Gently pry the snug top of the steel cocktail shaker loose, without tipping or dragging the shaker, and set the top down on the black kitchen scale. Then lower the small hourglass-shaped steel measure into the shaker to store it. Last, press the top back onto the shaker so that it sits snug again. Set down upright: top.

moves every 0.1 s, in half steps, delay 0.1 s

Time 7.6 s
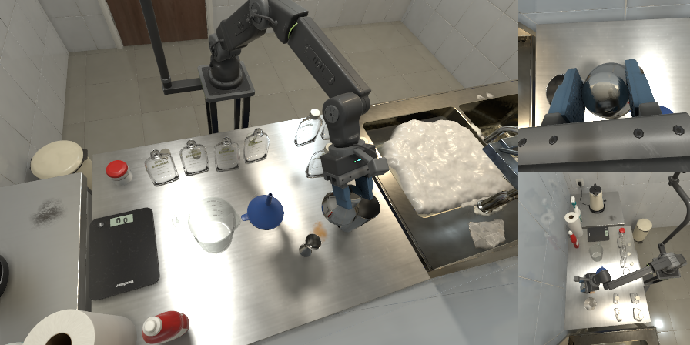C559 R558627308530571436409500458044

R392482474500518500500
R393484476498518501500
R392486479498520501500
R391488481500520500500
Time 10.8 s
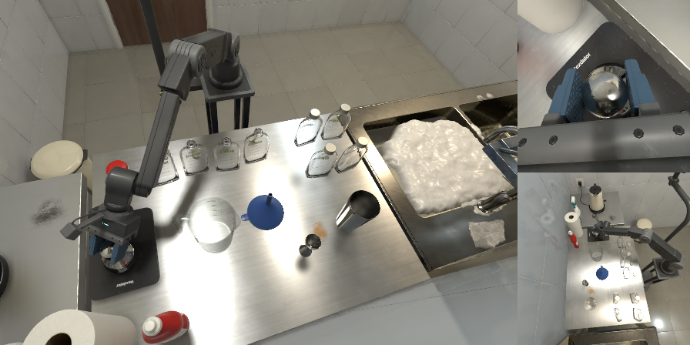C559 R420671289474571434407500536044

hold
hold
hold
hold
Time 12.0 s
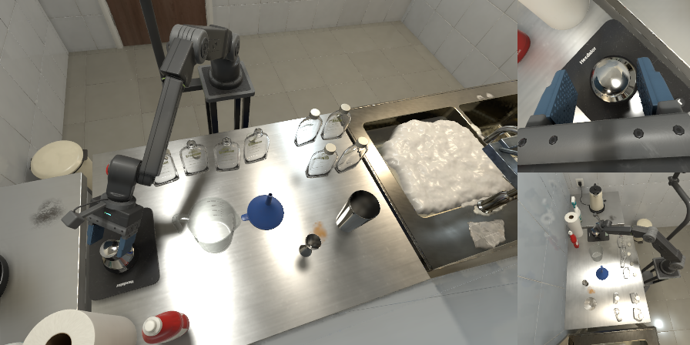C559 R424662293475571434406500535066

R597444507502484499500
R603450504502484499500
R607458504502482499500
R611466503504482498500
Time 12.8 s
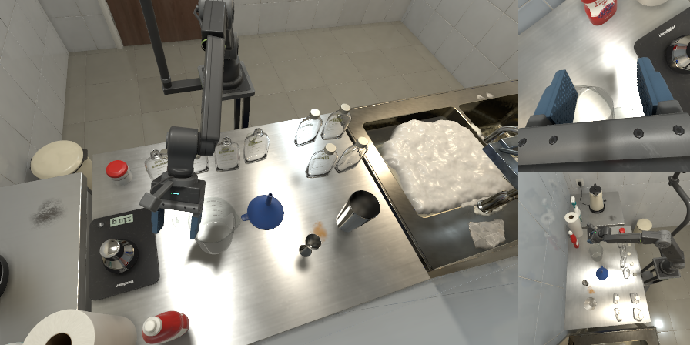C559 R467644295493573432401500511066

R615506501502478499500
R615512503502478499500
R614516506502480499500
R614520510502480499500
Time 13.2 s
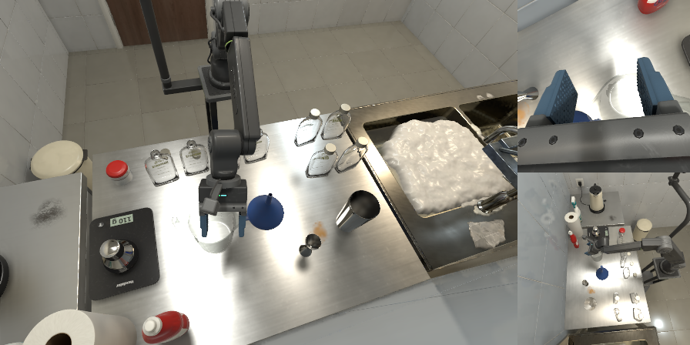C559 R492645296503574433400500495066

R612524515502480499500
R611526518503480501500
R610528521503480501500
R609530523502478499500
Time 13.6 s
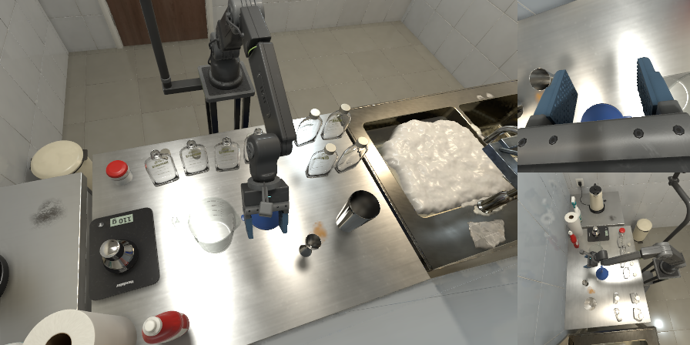C559 R516650299512575435402500481066

R606532525502480499500
R598530524503482501500
R582528522503484501500
R558520518502488499500
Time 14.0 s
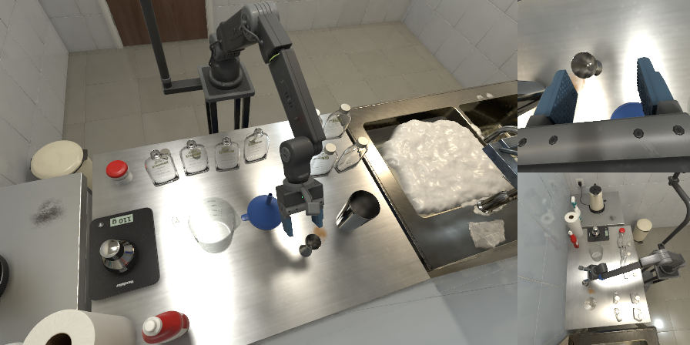C559 R536656303520576438405500468066

R535512510
R515504504500498500500
hold
hold
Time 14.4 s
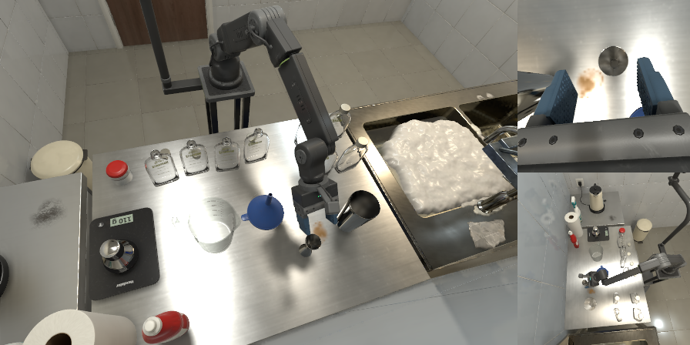C559 R547659306524577441408500462066

R507512490500500500460
R513526481500500500460
R520538476500500500460
R522538475
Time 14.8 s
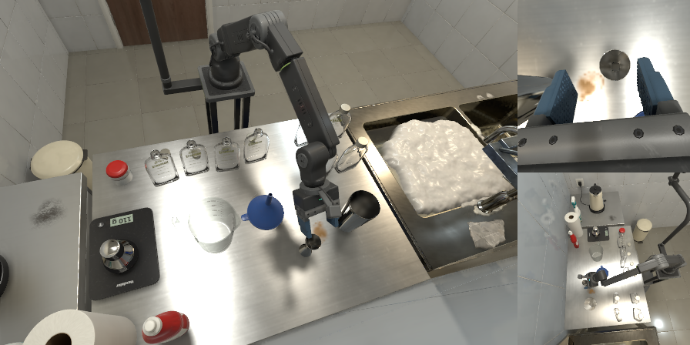C559 R548661305524577441408500462066

R517538479500500500461
R511534486
R507530490
R502522495
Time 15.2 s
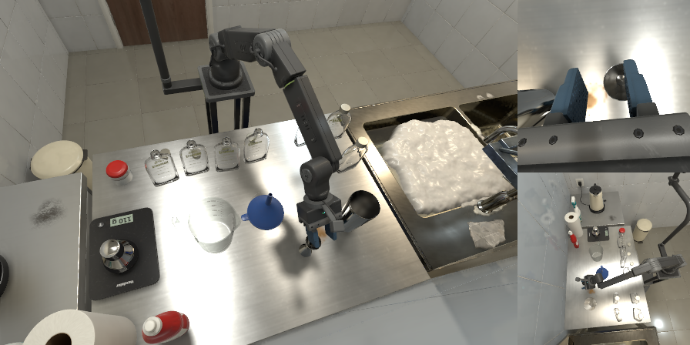C559 R552670300524577441408500462037

R500514500
hold
hold
hold
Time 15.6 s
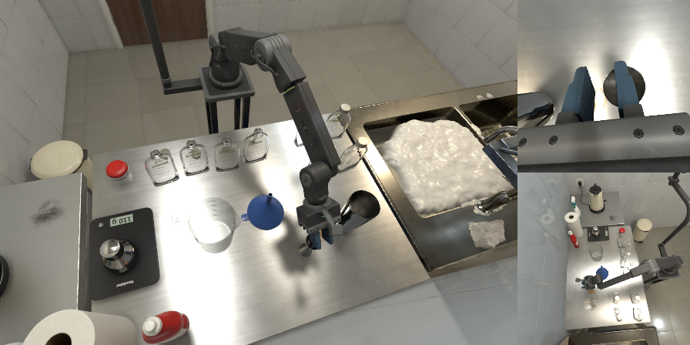C559 R553673299524577441408500462025

hold
hold
R499500498500500500495
hold
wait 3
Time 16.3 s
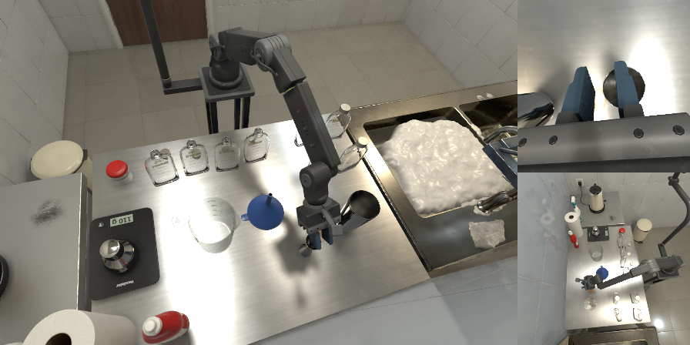C559 R553673299524577441408500462025

R501500502500500500495
R501500502500500500495
R500500500500500500495
R500500500500500500495
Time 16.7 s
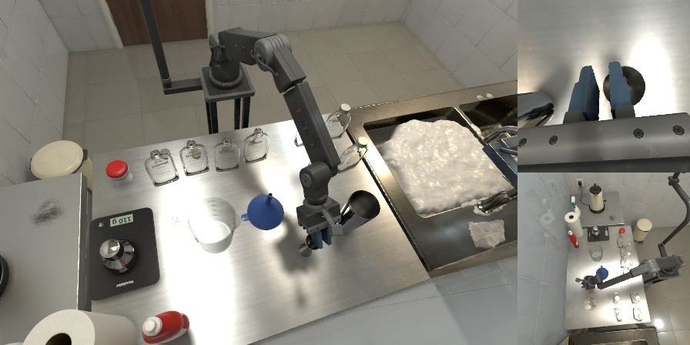C559 R553673300524577441408500462015

R500500500500500500496
R500500500500500500497
hold
R500500500500500500497
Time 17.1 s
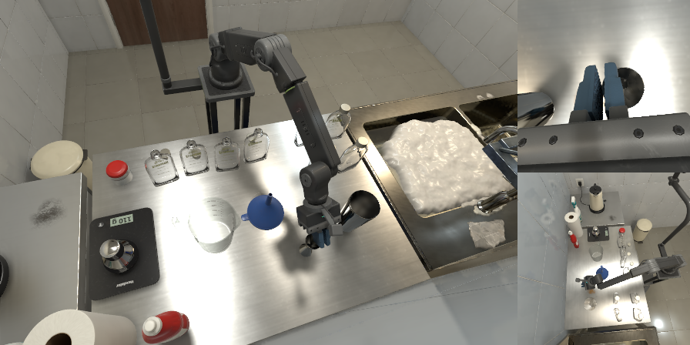C559 R553673299524577441408500462007

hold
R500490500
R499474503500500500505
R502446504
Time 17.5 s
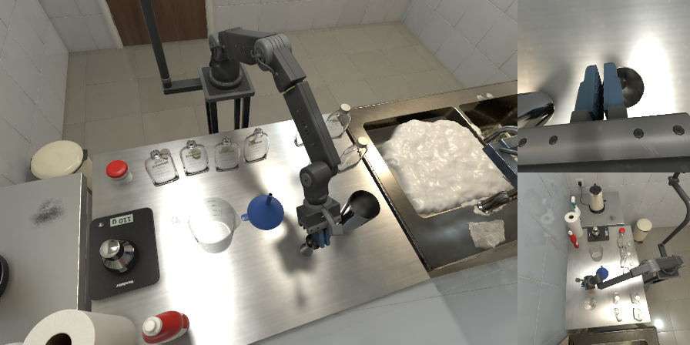C559 R552672300524577441408500462005

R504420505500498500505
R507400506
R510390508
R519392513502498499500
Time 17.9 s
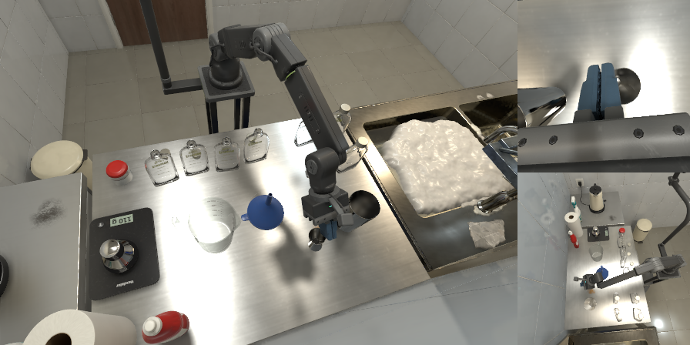C559 R553657300525577441408500461000

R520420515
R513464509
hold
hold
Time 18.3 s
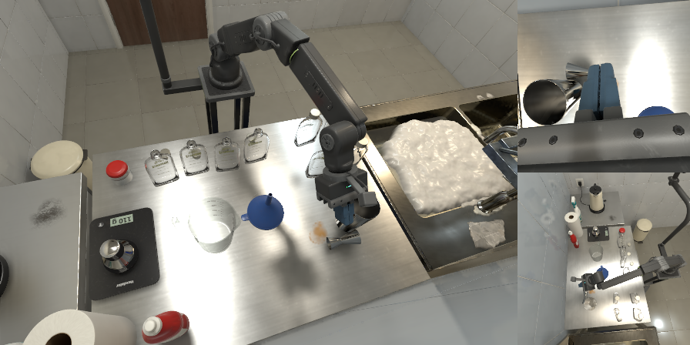C559 R556641303526577442408500460000

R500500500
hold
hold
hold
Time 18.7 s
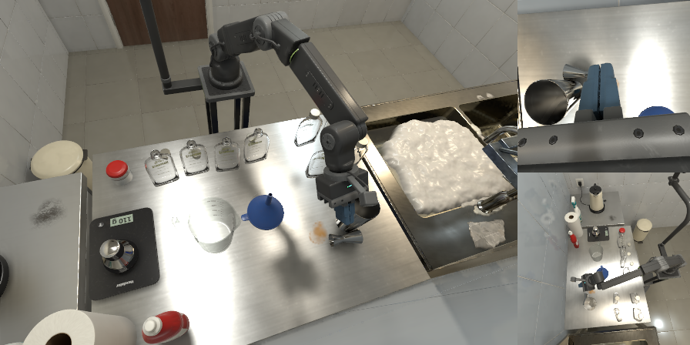C559 R557640303526577442408500460000

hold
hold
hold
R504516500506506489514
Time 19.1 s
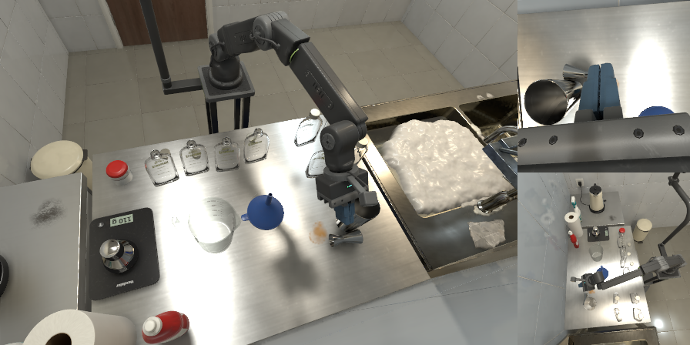C559 R557640303526577442408500460000

R512532501512512477500
R512538501514516472500
R512536501514518472500
R512534501514518472500
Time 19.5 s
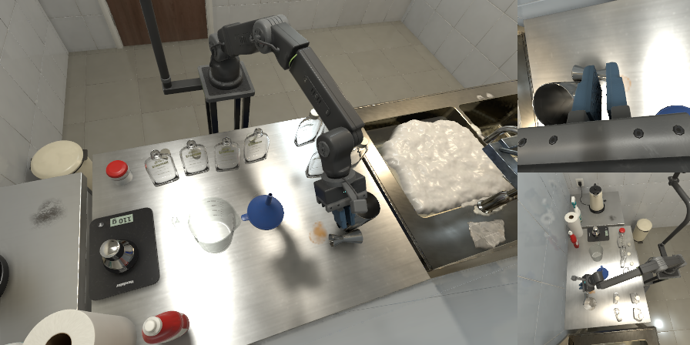C559 R558646303532577445407515467014

R512534501514518472500
R509532500514518472500
R509532500515518474500
R509530500515520474500
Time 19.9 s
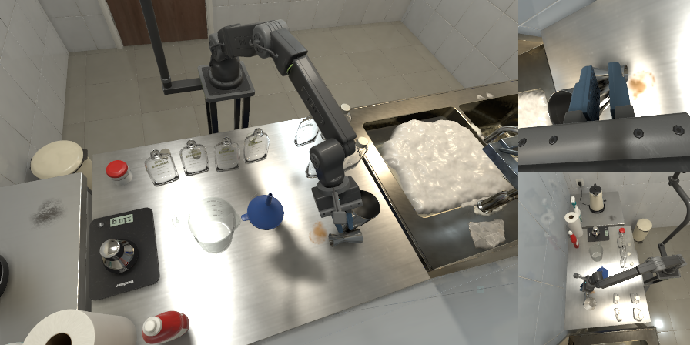C559 R561653304540575448409537482014

R506530499513520475500
R506528499513520475500
R506528499515520474500
R504528498515520476500
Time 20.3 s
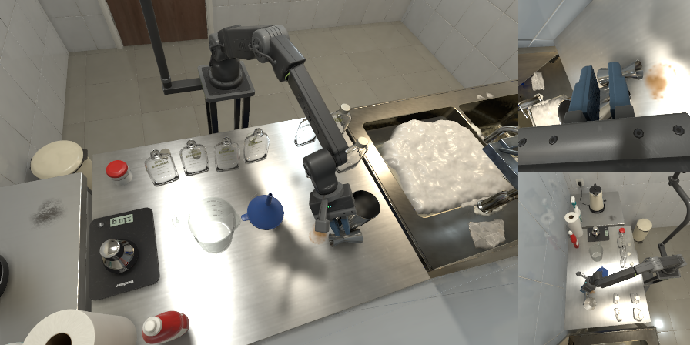C559 R562659303547572448416555500014

R503528497513522476500
R503524497513522476500
R501524497513522476500
R499526498513522476500
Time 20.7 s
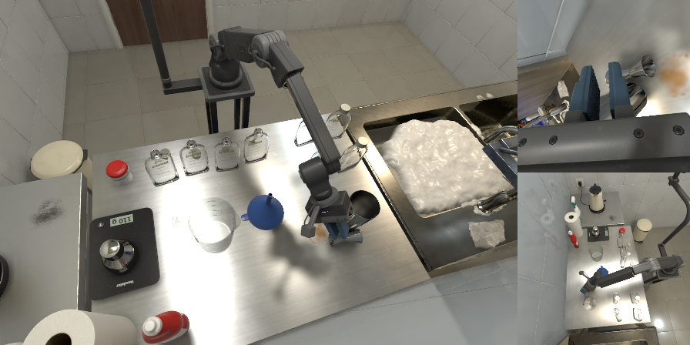C559 R563665303551568448429568519014

R499528498515522476500
R498526496515522476500
R498524495513524476500
R497526497514524478500
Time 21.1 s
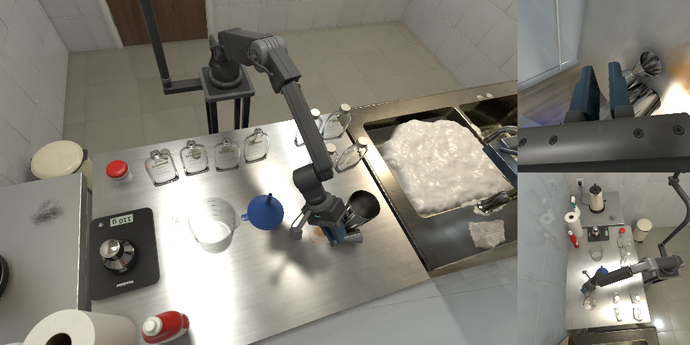C559 R563671302555564446447576537014

R497528497514524478500
R496526495514524478500
R493528494514524478500
R492532497514524478500
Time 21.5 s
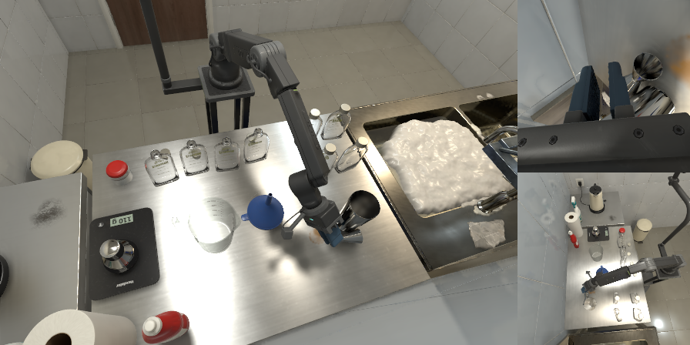C559 R562676301555561443468578553014

R492534497513524481500
R497536497509518485500
R499540498507512490500
R500536500
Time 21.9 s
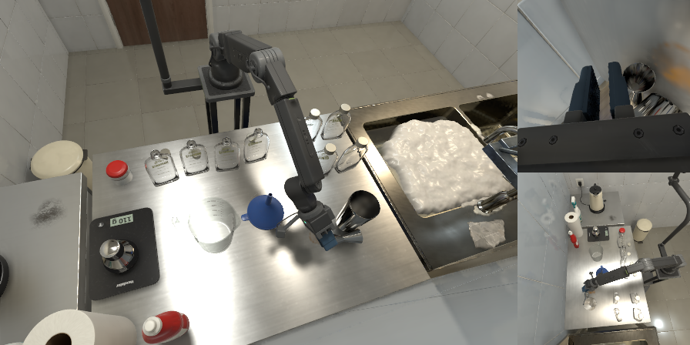C559 R561683301554559440489576564014

R503526501
R503514501
hold
hold
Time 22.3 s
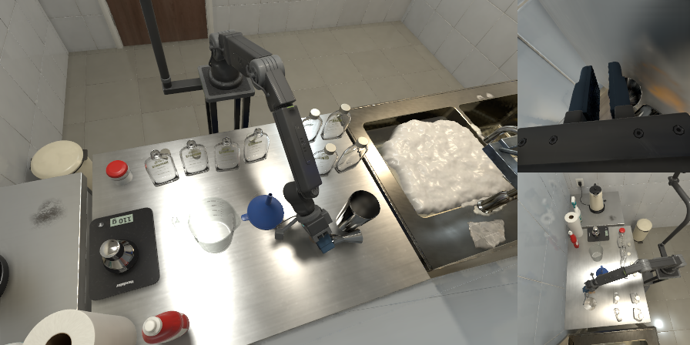C559 R561689301553559439492575565014

hold
R507502501500498496500
R515502504500494491500
R517502503500492491500
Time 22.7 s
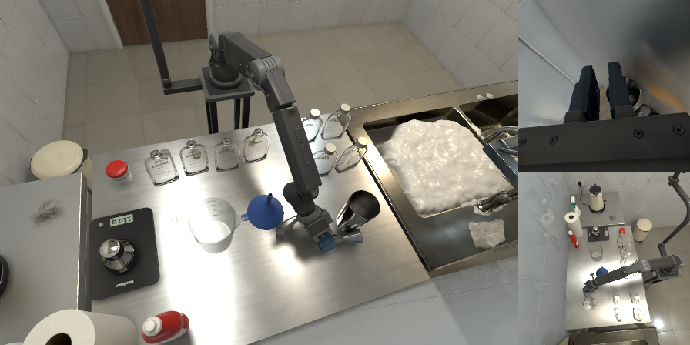C559 R562689301554558440492575565014

R514500502501492493500
R511500500502494495500
R506502499501496497500
R503502501
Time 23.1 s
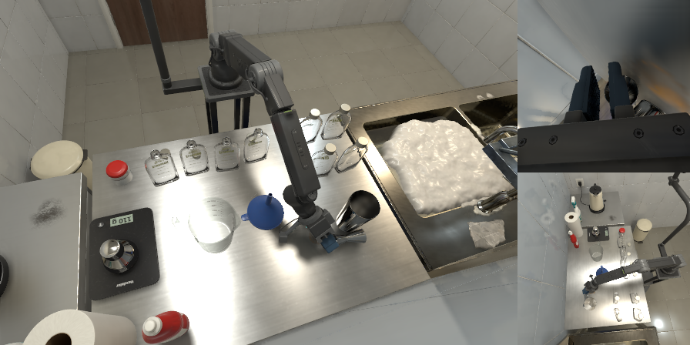C559 R565690301561555443493575566014

hold
hold
R497496503511496495500
R494494507525492491500
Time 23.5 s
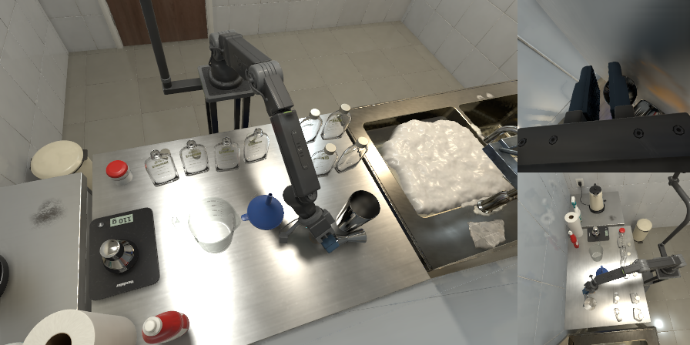C559 R565690302562556444492575566014

R494490511534492493500
R497490517538492496500
R500486520540492497500
R505486520539492500500
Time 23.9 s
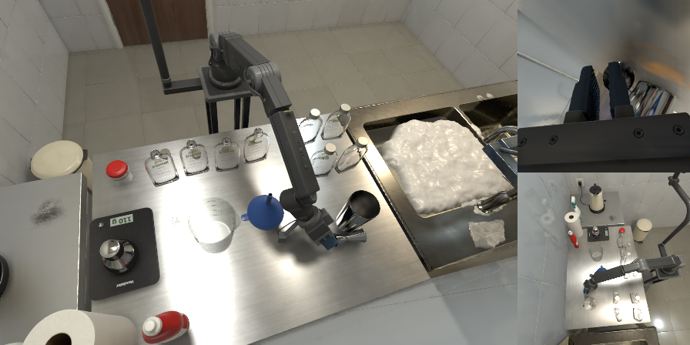C559 R564688304567563460491560580014

R511486519538492502500
R513488518535494504500
R509492511521498504500
R504496505
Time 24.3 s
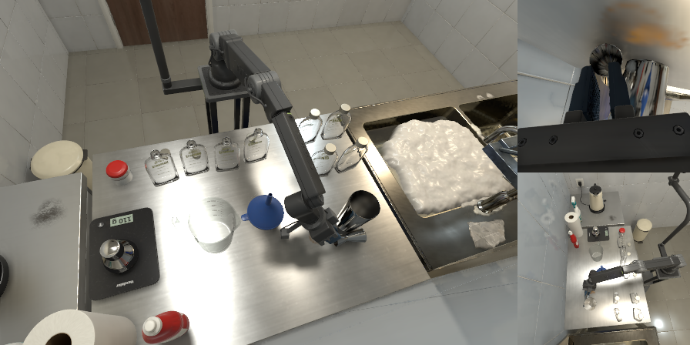C559 R566685308567572484486533593014

R501500502502500499500
hold
hold
hold
hold
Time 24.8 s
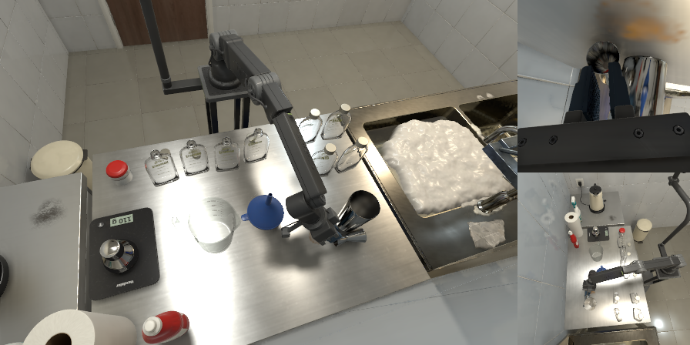C559 R566685309567573485486532594014

R502500499500500500531
hold
R500500500
hold
hold
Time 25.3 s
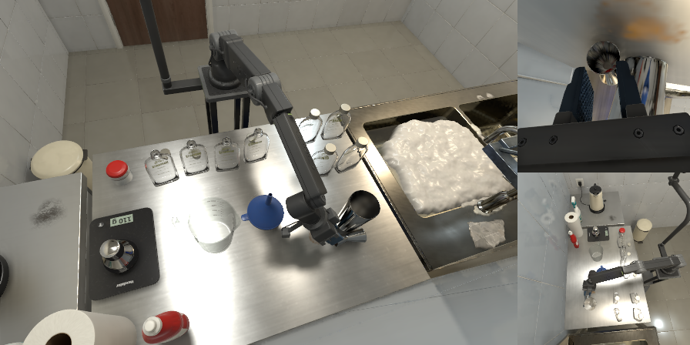C559 R566685309567573486486532594032

hold
hold
hold
R502502499
R508508499
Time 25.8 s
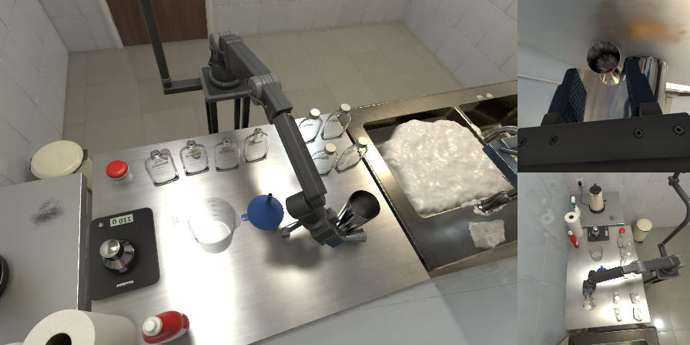C559 R566685308567573485486532594045

R515514500
R515516500
R514516498
R512514497
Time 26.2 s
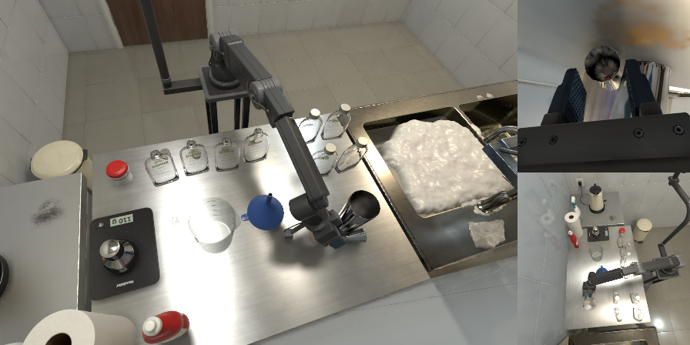C559 R569687308567573486486532594045

R511512500
hold
hold
hold
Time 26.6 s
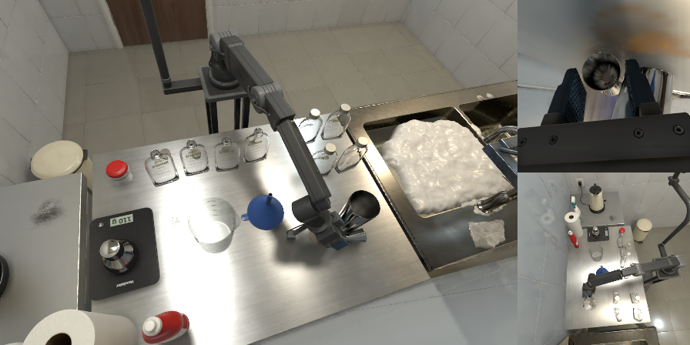C559 R571689308567573486486532594045

R500500500500500500494
R502502499
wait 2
R500500500500500500494
hold
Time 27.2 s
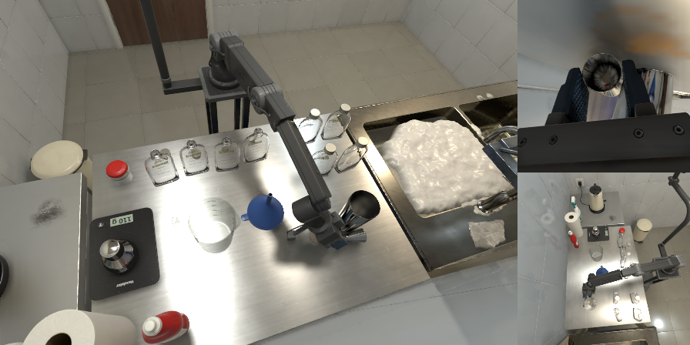C559 R571689308567573486486532594039

R500500500500500500494
hold
R500500500500500500494
R499498498499500503500
R491486491496500511500
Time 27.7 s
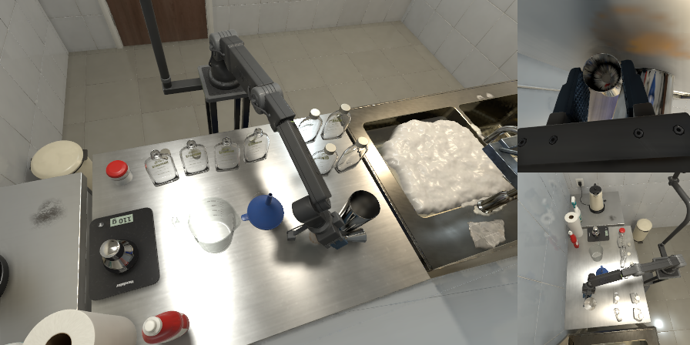C559 R571689308567573486486532594037

R484476483491502519500
R480470480488500527500
R478472481487500530500
R477474482485502531500
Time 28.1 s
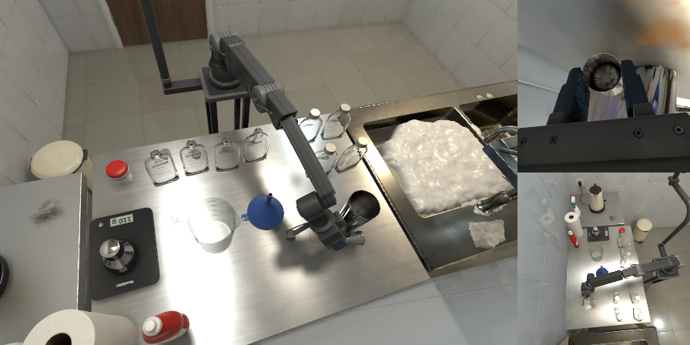C559 R568685305557580481482535592037

R477472482483502532500
R480476485482500532500
R478480486481498531500
R478484486481498531500
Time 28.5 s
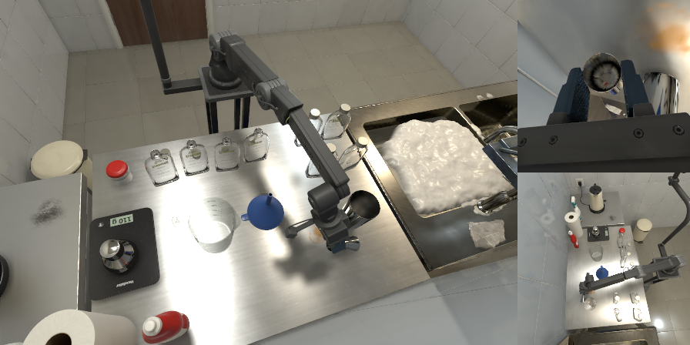C559 R563680302538588471474540588037

R479488488481496531500
R482486490480494529500
R482486490480492529500
R485484491480492529500
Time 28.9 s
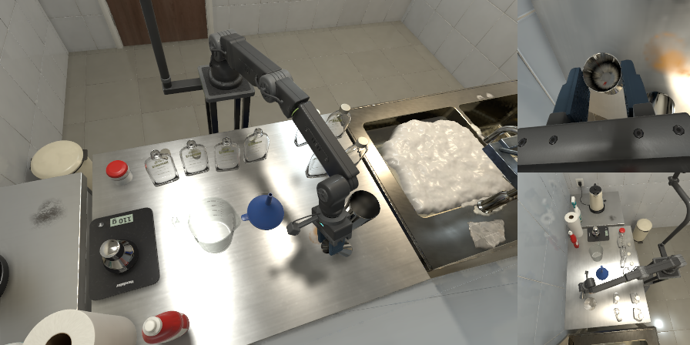C559 R559677299519589459462545581037

R488484492480490529500
R487482491479488527500
R484484490481488526500
R483484488481486526500
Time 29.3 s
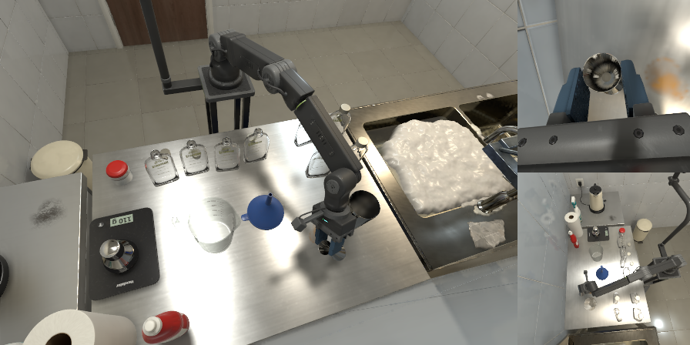C559 R556673297504585447446547570037

R485484487480484524500
R486488489480484524500
R487490491482482523500
R490492493485480524500
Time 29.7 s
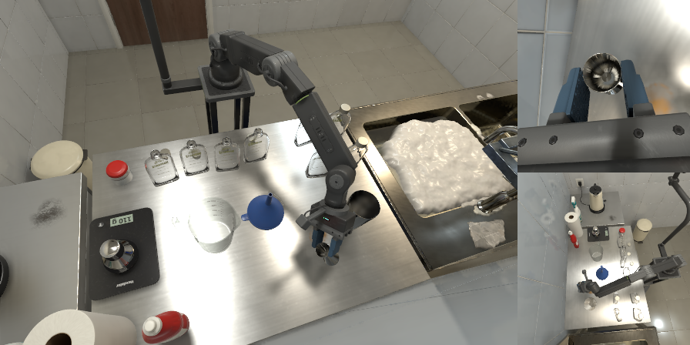C559 R553670294496576435431544557037

R494492496484478523500
R498498501486474522500
R501500502489472520500
R503500501491472519500
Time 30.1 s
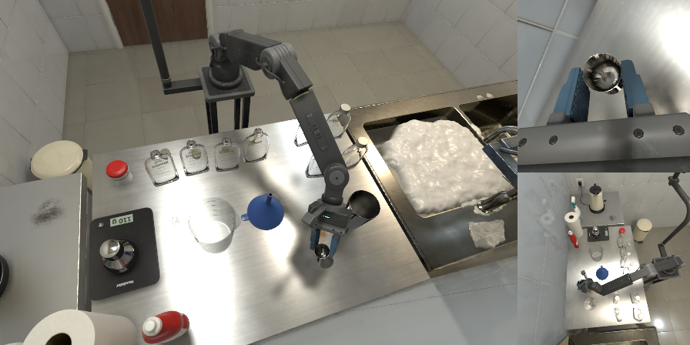C559 R551669294495567426416537539037

R503500501491472519500
R502502504493472519500
R501504502493470519500
R500502500493470519500
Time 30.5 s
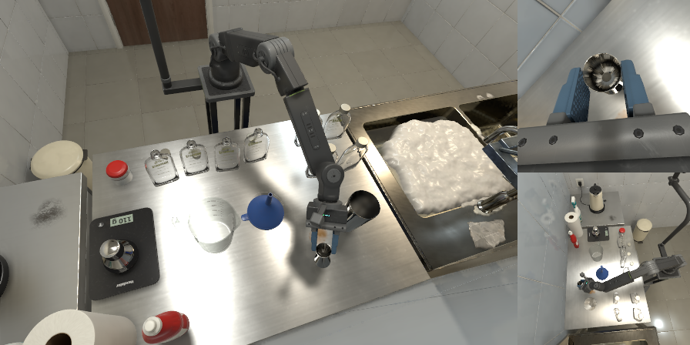C559 R552669294501563422405525519037

R499504498496470520500
R498506501497470519500
R497508503497470519500
R496510506497470519500
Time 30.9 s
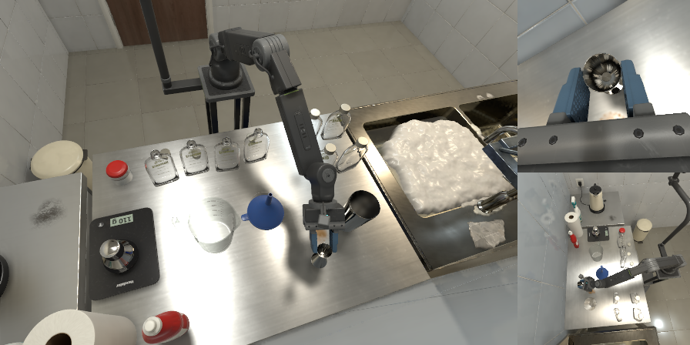C559 R552670294510560421401512496037

R497512508499472518500
R496510506500484511500
R499502503502494504500
R501500502
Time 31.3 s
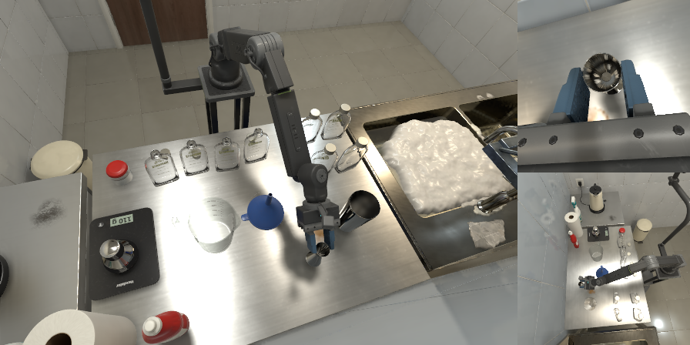C559 R551672296518561423402500478037

R503500501500500500500
R500500500
hold
R500502500
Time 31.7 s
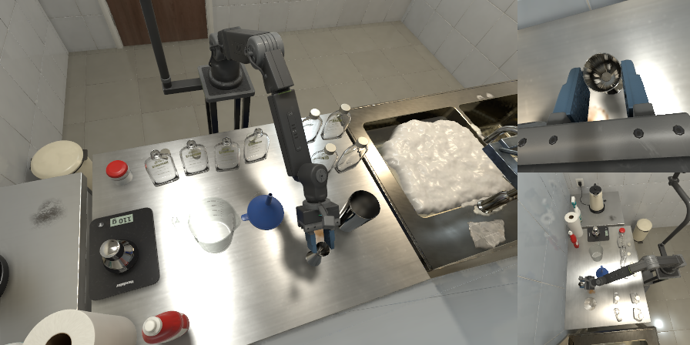C559 R551672296518562423403500477037

R500508500503500501500
R500514500505500502500
R500516500505500502500
R500516500505500502500
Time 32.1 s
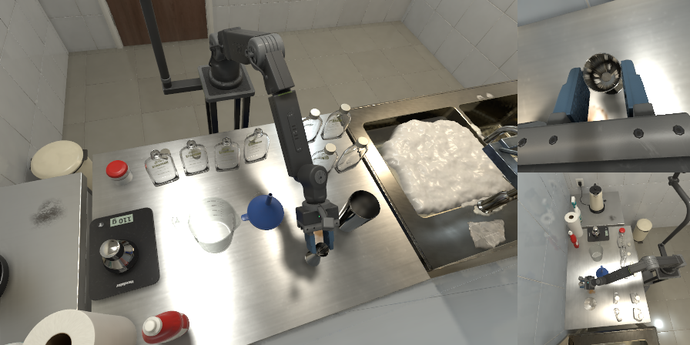C559 R551674296517563425403500477037

R500510500
hold
hold
R501504502502500499510
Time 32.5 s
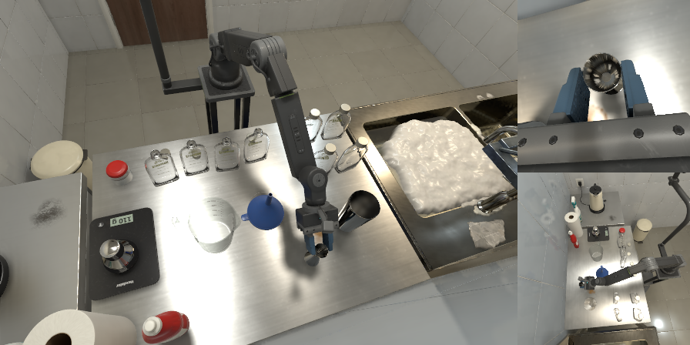C559 R551676296517565426403500477037

hold
hold
hold
hold
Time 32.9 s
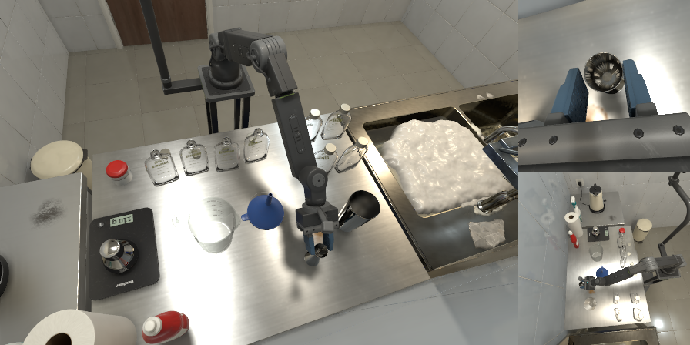C559 R551676296517566426403500477045

hold
R498496496
R499492494503500501500
R500490491
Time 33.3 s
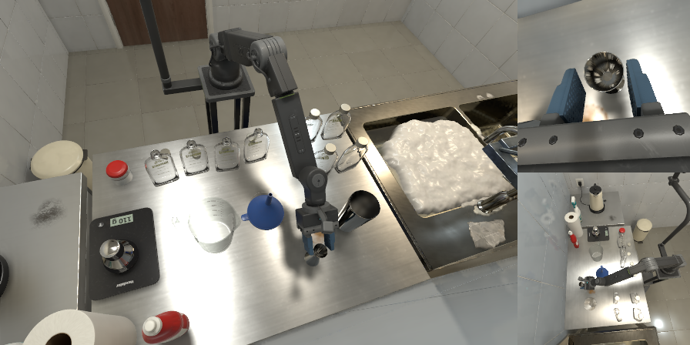C559 R551676296517566427403500477047

R503492492505498502500
R502492490505498502500
R503490492505498502500
R501488488505498502500
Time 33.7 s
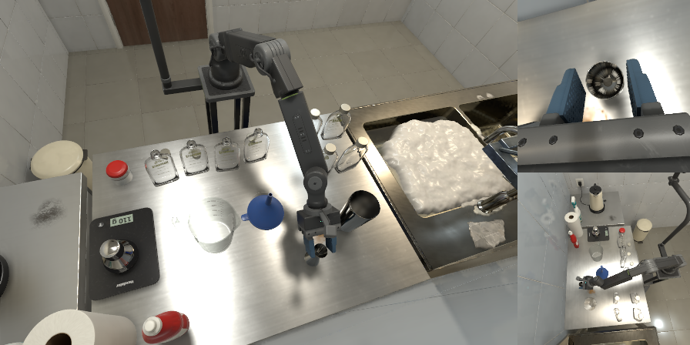C559 R552674294517568429403500476047

R502486486507496501500
R504488489507496501500
hold
hold
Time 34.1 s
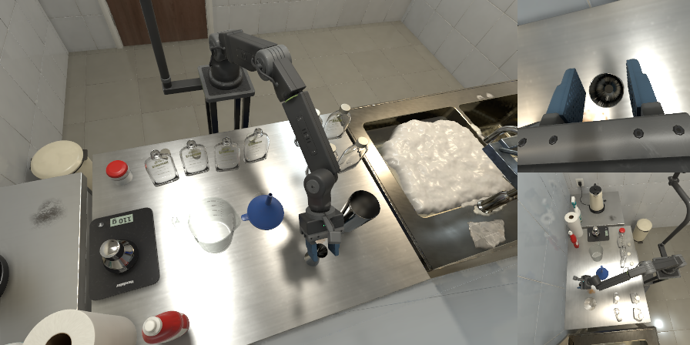C559 R552671291518571432403500474047

hold
R500498500500500500494
hold
hold
R500500500500500500494
